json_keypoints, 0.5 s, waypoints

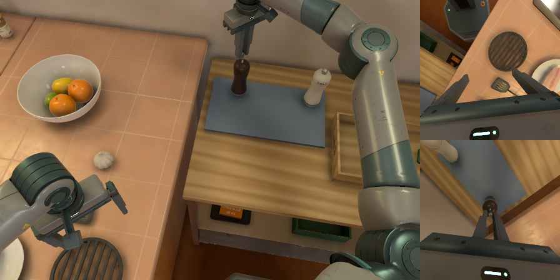R 746 -418 217, 0 0 -100, 2 100 0, 17. L 482 200 258, 0 0 -100, 0 100 0, 128. Base. Camera 183 100 988, 40 -28 -87, -56 -83 1
{"right": {"points": [745.7, -417.1, 337.3, 745.2, -435.9, 217.3, 746.1, -399.1, 217.2]}, "left": {"points": [481.9, 199.7, 377.7, 481.7, 273.8, 257.8, 481.6, 125.8, 257.7]}, "base": [0.0, 0.0, 0.000]}

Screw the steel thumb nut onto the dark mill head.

{"right": {"points": [742.5, -417.4, 333.3, 742.0, -427.9, 213.3, 742.5, -407.6, 213.3]}, "left": {"points": [482.1, 200.0, 377.5, 482.0, 274.0, 257.5, 481.9, 126.0, 257.5]}}
